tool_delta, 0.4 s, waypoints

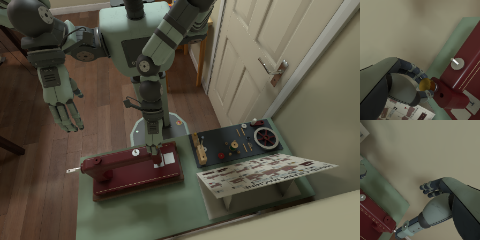R -249 371 262, 0 100 0, 24 0 -97, 81, tips 13 -10 103, 18 89 104, 3 90 105, -11 90 102. L -92 589 264, 0 100 -1, -5 1 100, 21, tips 12 -22 104, 20 -55 105, 5 -55 105, -8 -36 47. Base. Camera 849, 0 85 53, 100 0 0

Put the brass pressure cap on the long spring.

R500500500 L501499507501502500485t501486496i499507498m500506498r500500500 B500500500
